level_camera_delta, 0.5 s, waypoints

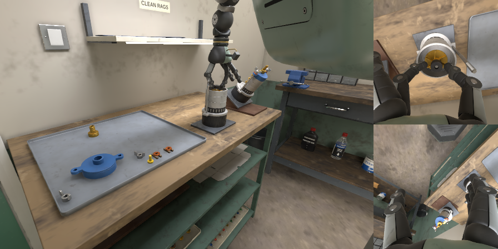R 394 -19 608, 0 100 0, -100 0 -1, 126, tips 0 -75 145, 23 74 147, 0 74 147, -23 74 147. L 129 157 773, 0 100 -1, -87 -1 -49, 33, tips 0 26 145, 23 -102 129, 0 -25 147, -23 -102 129. Base. Camera 343, 1 40 92, 100 -2 0

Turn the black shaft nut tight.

R500500500500500500500 L500500500501377501501t500500500i500501501m500499500r500500500 B500500500
